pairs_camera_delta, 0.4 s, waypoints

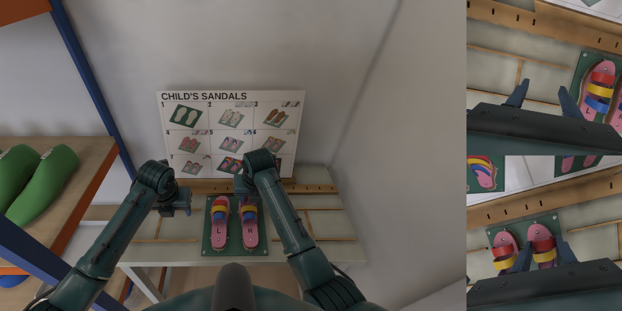R 57 136 675, 0 57 82, 100 0 1, 46. L -167 166 642, 0 58 82, 100 0 0, 58. Base. Head 0 43. Camera 625, 0 -73 -68

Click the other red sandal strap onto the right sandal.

R: position x=-7 y=+3 z=+0 rotation rx=+0.0 ry=-0.2 rz=+0.2 grip=-4 | L: position x=+0 y=+0 z=+0 | base forward=+0 left=+0 turn_left=+0.0 | head pan=-0.1 tilt=+0.0
